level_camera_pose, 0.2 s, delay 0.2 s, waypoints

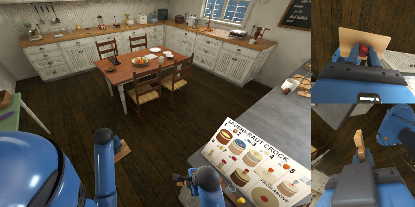R 163 690 202, -4 97 22, 7 22 -97, 15. L -227 690 364, -3 97 22, 79 -11 60, 29. Base. Head 22 42. Camera 833, 0 67 74, 100 0 0
R541672301496597522507522403015 L443672341497597522579489560029 B500500500 E500500

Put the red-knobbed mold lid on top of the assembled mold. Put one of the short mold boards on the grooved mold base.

R541672300497597523507523403000 L443672341497597522579489560000 B562595500
